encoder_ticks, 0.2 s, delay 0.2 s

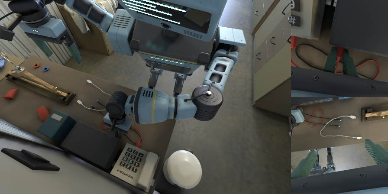R joints 19 133 48 94 -45 107 -145, 418 -332 350, 0 0 -100, 0 -100 0, 110. L joints 131 -8 -96 73 -100 81 -102, 554 -128 39, 33 -3 -94, -9 -100 0, 15. Torso joints 286. Base. Camera 675 51 669, -49 -16 -86, -30 95 -1
2259,3560,2591,3116,1534,3263,400,110,3544,1956,957,2883,906,2971,885,15,286,0,0,2048

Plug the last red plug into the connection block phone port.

2275,3538,2556,3164,1511,3220,501,71,3551,1957,962,2890,911,2977,888,27,286,0,0,2048
